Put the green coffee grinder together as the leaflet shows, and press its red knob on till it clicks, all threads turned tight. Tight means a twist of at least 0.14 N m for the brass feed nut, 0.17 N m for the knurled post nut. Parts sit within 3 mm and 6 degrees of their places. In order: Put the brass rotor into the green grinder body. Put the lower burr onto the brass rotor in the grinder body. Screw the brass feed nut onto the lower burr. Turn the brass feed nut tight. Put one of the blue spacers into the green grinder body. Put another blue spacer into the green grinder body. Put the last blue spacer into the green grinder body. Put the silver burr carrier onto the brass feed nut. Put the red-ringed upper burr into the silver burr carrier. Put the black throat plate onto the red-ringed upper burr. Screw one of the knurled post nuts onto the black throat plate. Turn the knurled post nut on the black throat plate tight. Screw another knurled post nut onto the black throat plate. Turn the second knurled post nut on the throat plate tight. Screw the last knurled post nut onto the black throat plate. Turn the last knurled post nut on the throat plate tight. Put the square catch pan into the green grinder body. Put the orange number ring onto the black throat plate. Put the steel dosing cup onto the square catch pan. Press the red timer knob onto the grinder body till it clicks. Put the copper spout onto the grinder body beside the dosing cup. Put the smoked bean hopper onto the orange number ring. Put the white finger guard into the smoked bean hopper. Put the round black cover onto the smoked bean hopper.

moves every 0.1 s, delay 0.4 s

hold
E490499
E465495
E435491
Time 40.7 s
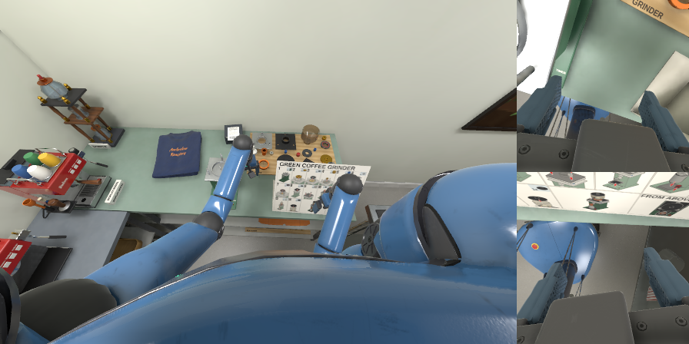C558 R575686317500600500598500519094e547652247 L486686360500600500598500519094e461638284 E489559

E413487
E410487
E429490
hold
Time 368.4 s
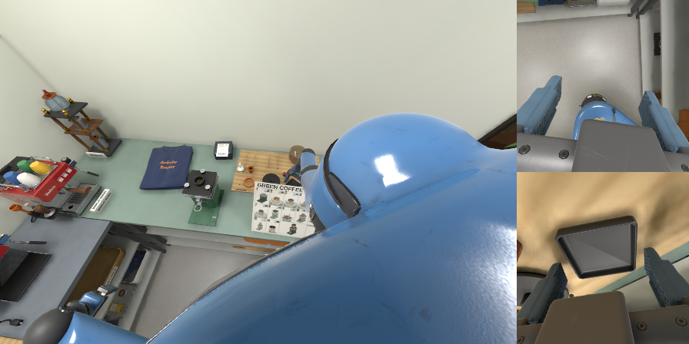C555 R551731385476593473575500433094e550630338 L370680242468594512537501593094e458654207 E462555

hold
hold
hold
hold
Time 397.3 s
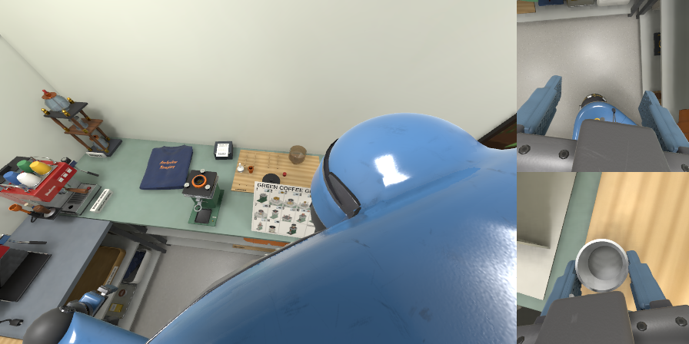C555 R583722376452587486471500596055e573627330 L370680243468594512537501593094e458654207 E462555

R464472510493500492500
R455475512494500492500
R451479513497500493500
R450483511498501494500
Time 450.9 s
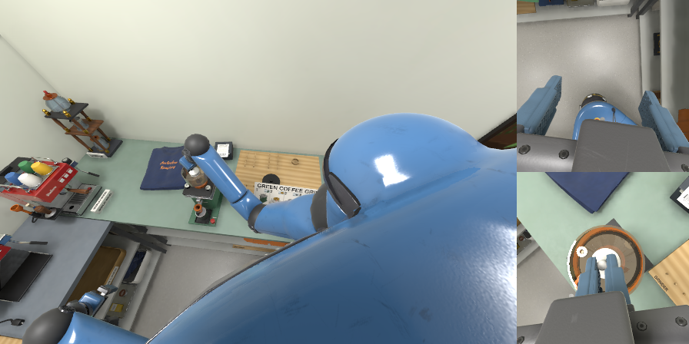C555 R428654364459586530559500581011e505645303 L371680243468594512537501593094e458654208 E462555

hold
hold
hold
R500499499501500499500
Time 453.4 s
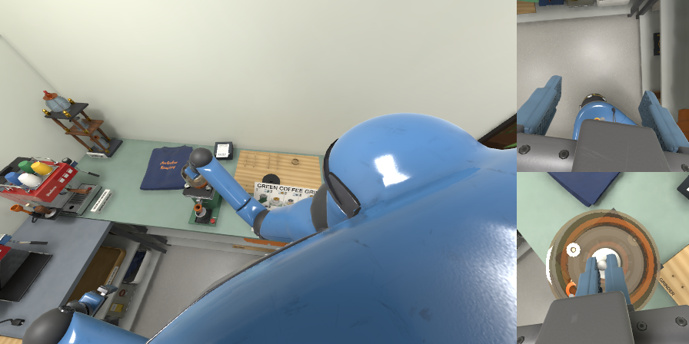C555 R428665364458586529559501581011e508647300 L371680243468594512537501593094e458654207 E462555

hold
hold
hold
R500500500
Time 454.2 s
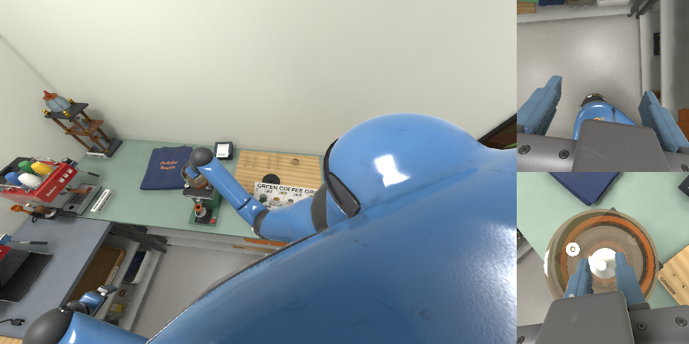C555 R428665364459586529559500581030e508647300 L371680243468594512537501593094e458654207 E462555

R512478499500487492500
R520481500500485492500
R528486501499484492500
R537495505498484493500
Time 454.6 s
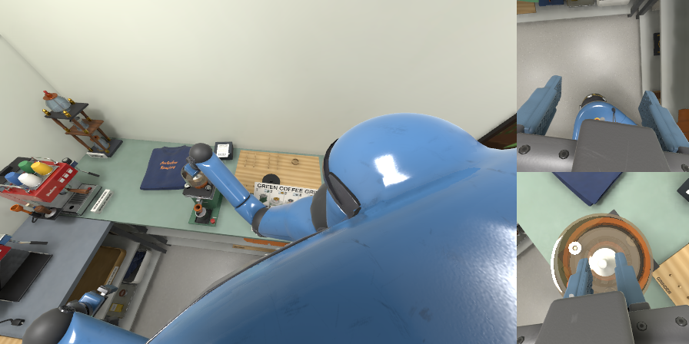C555 R429659364461588527553498585030e505645303 L371680243468594512537501593094e458654208 E462555

R543505508497484495508
R545514510497485496500
R544520512497487497500
R542524513497488499500
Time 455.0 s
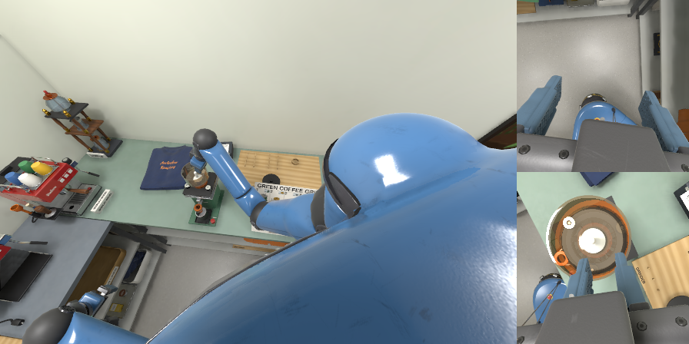C555 R441653365466592517531494595030e507644308 L371680243468594512537500593094e459654208 E462555

R541526513498488499500
R541527513498489499500
R541527514497489499500
R541527514496489499500
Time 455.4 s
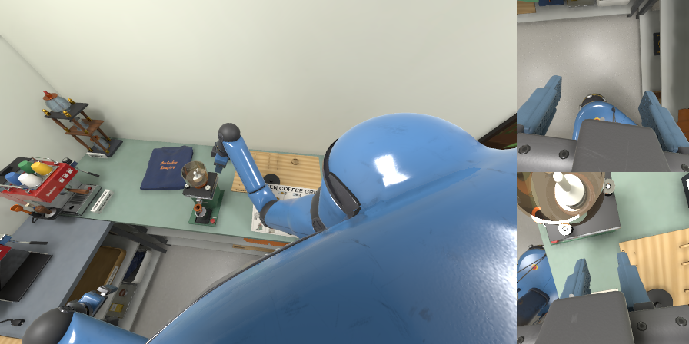C555 R460661370467594505509498600038e516646309 L370680243468594512537501593094e458654207 E462555

R541527513496490498500
R540528514497490498500
R538529515497490499500
R537530515498491499500
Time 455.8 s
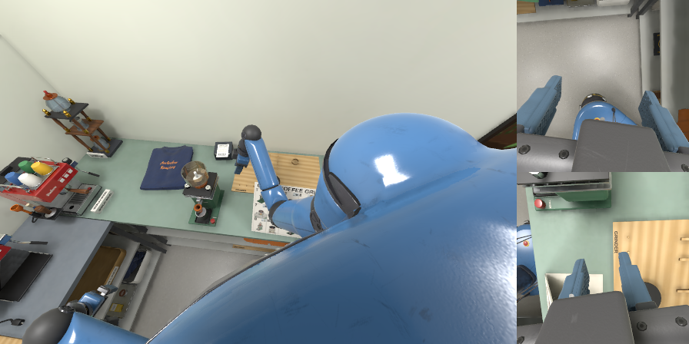C555 R479674377468594494492503600038e523647310 L371680243468594512537500593094e458654208 E462555

R536532516500491500500
R534534517501491501500
R532535517501492501500
R530536517502492501500
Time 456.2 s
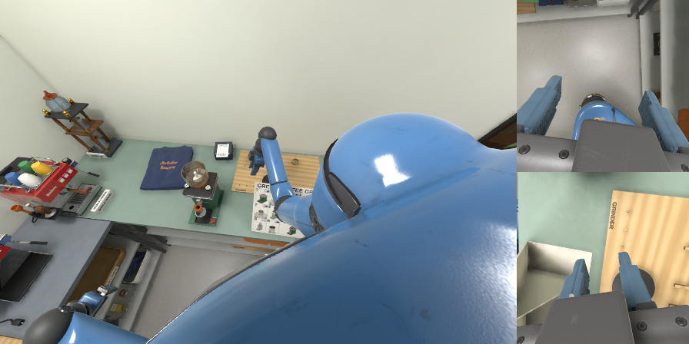C555 R496687383470594485477508597038e528646315 L371680243468594512537501593094e458654207 E462555

R528537516504492501500
R524539514504493501500
R518537512504494501500
R511527507503496501500
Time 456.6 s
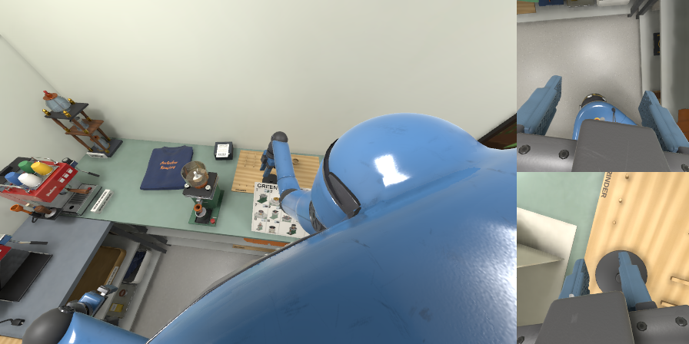C555 R510703391470594482464507593038e533643322 L371680243468594512537500593094e458654208 E462555

R504515503502498500500
R501507501
R500503500501500500500
hold
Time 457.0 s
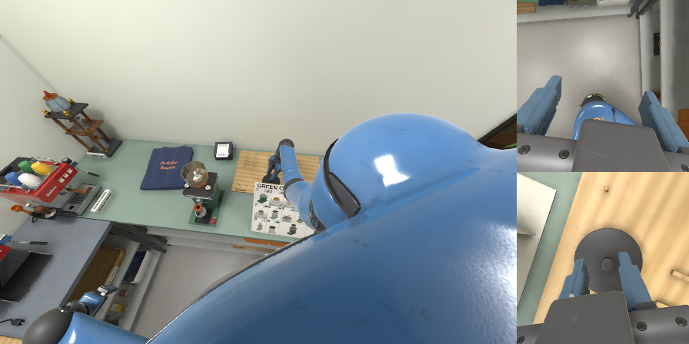C555 R519718395470594483455501589038e536638329 L370680242468594512537501593094e458654207 E462555

hold
hold
R499507500
R499513499
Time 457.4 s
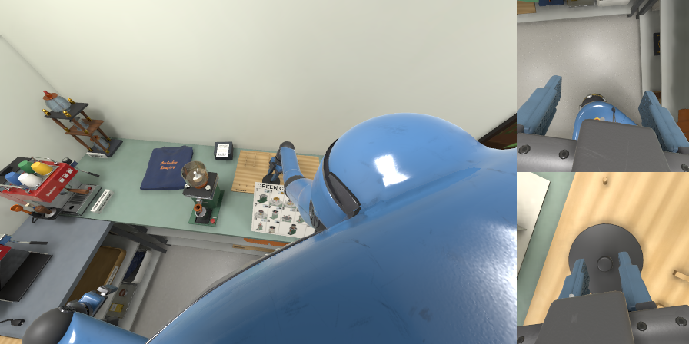C555 R519720396470594484455500589038e536637330 L371680243468594512537501593094e458654208 E462555

R499516500
R500517500
R500512500
R500507500
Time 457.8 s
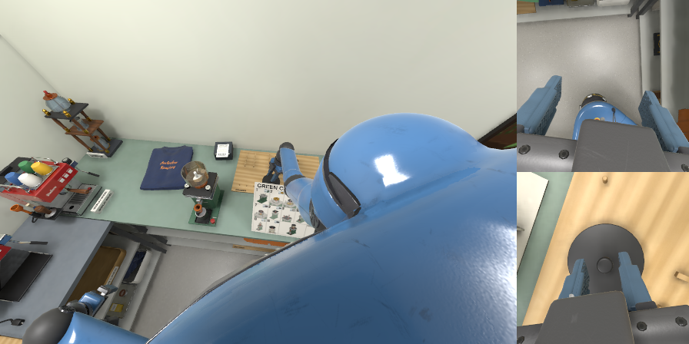C555 R519723396470594484455500589038e536636332 L371680243468594512537501593094e458654207 E462555

R500503500
hold
hold
R500500500500500500475
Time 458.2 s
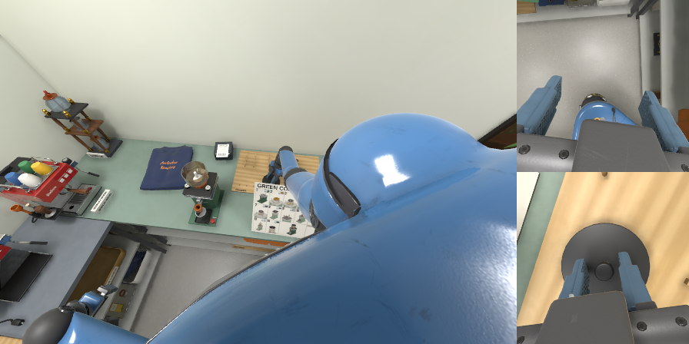C555 R519729396470594484455500589038e536632336 L371680242468594512537501593094e458654207 E462555

hold
hold
hold
hold
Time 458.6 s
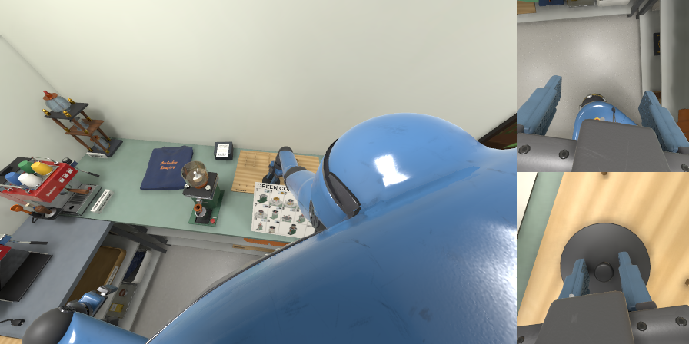C555 R519729396470594484455500589038e536632337 L371680243468594512537501593094e458654208 E462555

hold
R500493499499500500500
R499482499497501501500
R494470497496503501500
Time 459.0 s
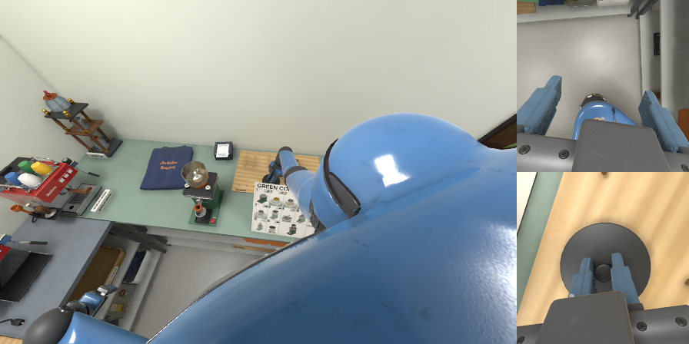C555 R518730396470594484455500589022e536632337 L371680242468594512537501593094e458654207 E462555

R486458492494505501500
R480452488493505502500
R476452487494504503500
R473453487496505503500
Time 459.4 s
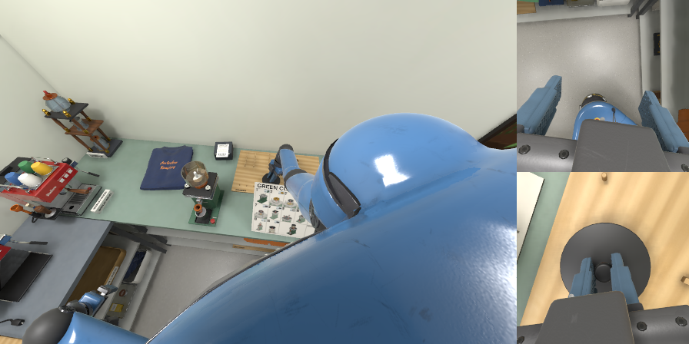C555 R517722395469593482457503590022e536636332 L370680242468594512537501593094e458654207 E462555

R471455488497505503500
R469456488498505503500
R467457489499505503500
R465459489501506504500
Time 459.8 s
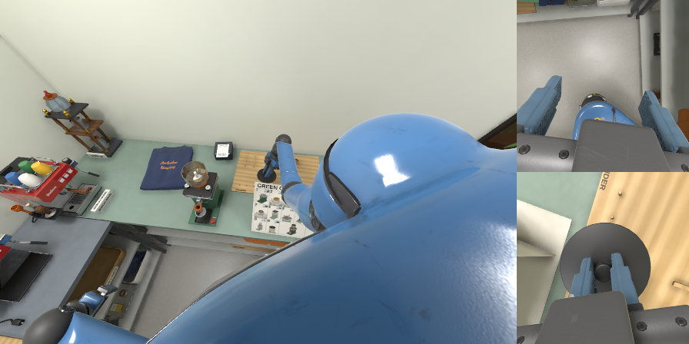C555 R508701390464591478464509593022e533641324 L371680243468594512537501593094e458654208 E462555

R463461490503506505500
R461463490503506505500
R460464491503506504500
R459465492504507504500
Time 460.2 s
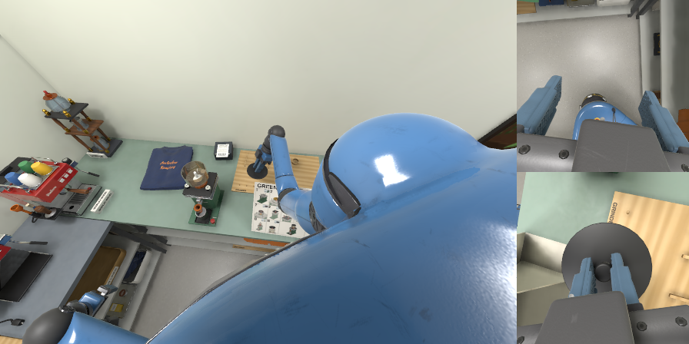C555 R493682385459589481472507596021e529644318 L371680242468594512537501593094e458654207 E462555

R458466491504507503500
R458468489502506501500
R458469489502505500500
R457472488501505500500
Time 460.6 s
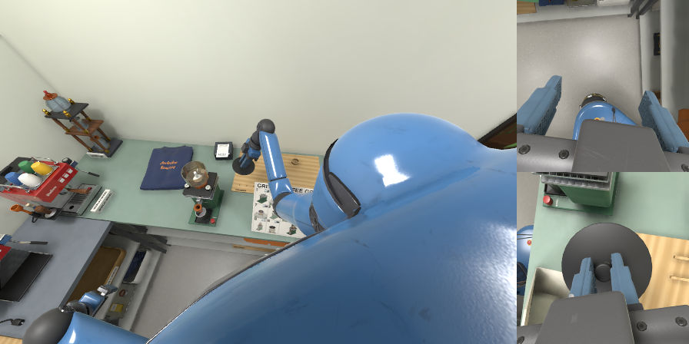C555 R476666381452587491481500598021e524645316 L371680243468594512537501593094e458654207 E462555

R455476486500505499500
R454480485500505497500
R454485484500505495500
R454492483499505494500
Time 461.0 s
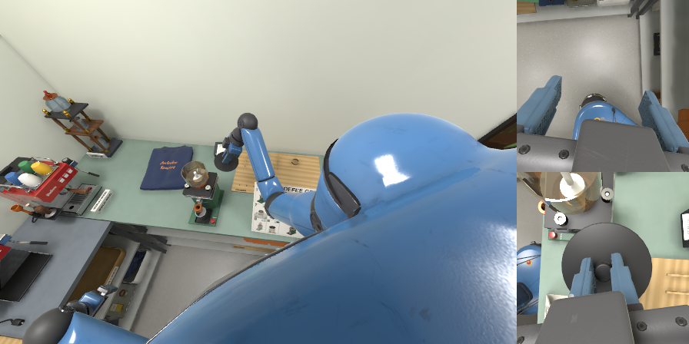C555 R457652376451587498490497599021e516643316 L371680243468594512537501593094e458654207 E462555

R455499483498504493500
R465505486499503493500
R482509492499502495500
R494510497499502498500
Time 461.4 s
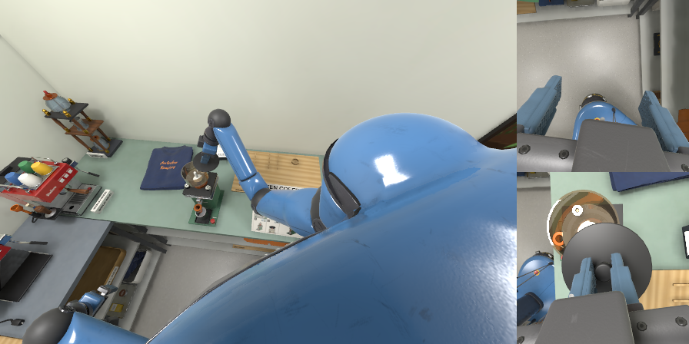C555 R436646369458591501498498600021e503638317 L371680243468594512537501593094e458654207 E462555

R499506500500501499500
R501503500
hold
R500501499
